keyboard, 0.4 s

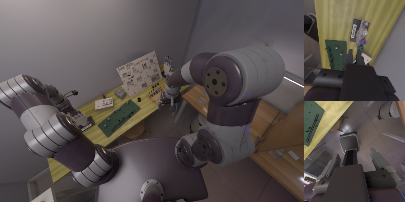R 97 561 322, 0 100 0, 99 0 14, 94. L -525 670 338, 0 100 0, -66 0 76, 13. Base. Camera 1676, 0 84 54, 100 0 0

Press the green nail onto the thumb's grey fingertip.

L> d102 f43 w9 q6
